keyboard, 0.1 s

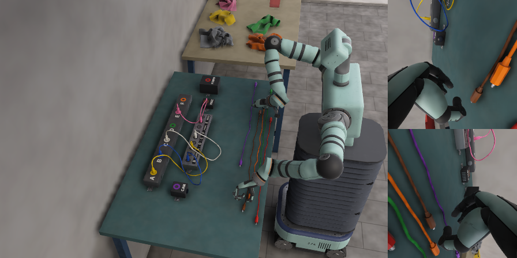R 297 1369 1583, 12 82 56, -97 -3 26, 12, tips 14 22 91, 15 57 92, 6 36 62. L 140 1370 962, -15 82 -55, 97 3 -23, 11, tips 14 -23 90, 15 -56 91, 5 -37 62. Base. Camera 2275, -4 69 72, 100 5 0

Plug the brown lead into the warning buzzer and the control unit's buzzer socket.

R> a1 f8 w1 q1 x1 L> d2 f7 e1
